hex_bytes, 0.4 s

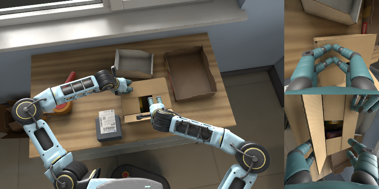R 63 975 302, -7 88 47, -13 -48 87, 80, tips 19 -48 131, 19 48 131, -19 47 131, -19 -48 131. L -75 1039 430, 35 91 22, 92 -38 8, 0, tips 19 10 130, 19 -7 129, -19 -3 124, -19 9 129. Base. Camera 1156, 0 93 36, 100 0 0

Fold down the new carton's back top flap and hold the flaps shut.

809A9F88C6B982A7BE4A1800800800800800800800800800800800800800800800800800800FFF8007717A68008CE7708008BE78380073F76B800800800
